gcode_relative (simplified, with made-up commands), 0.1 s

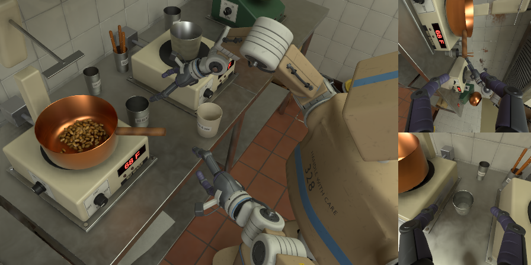R 442 -495 202, 69 -32 -65, -42 -91 0, 104, tips 0 -61 146, 0 60 147. L 391 -114 287, 34 -90 -27, 13 -24 96, 60, tips 0 38 146, 0 -38 147. Camera 526 345 961, -17 -63 -76, -98 19 7

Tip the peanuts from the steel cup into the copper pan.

M2
